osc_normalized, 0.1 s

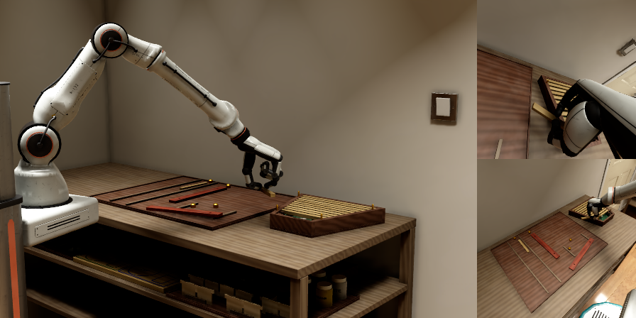R 570 -471 920, 3 -2 -100, 74 -67 4, 0, tips 24 51 155, 26 80 157, 9 64 89, -15 61 79, -31 59 72. Base. Camera -1377 -1425 1414, 87 47 -18, 47 -88 0

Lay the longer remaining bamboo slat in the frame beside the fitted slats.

[-0.006, -0.023, -0.005, 0.002, -0.001, 0.022, 1.00, 0.000, 0.000, 0.000, 0.000, 0.000, 0.000, 0.000, 0.000, 0.000, 0.000, 0.000, 0.000, 0.000, 0.000, 0.000, 0.000, 0.000, 0.000]
